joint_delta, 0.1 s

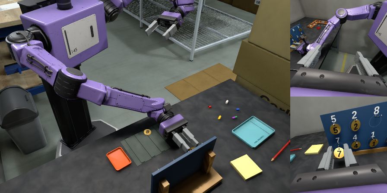R joints 85 10 61 60 -17 83 93, 769 -146 923, 92 -38 -10, -38 -93 1, 29. L joints 150 58 31 108 27 -77 101, 441 143 1139, -14 -92 -37, -97 21 -14, 94. Torso joints 720. Camera 904 -635 1554, -42 63 -65, 83 56 1

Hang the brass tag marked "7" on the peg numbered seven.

R478468483437461503534499
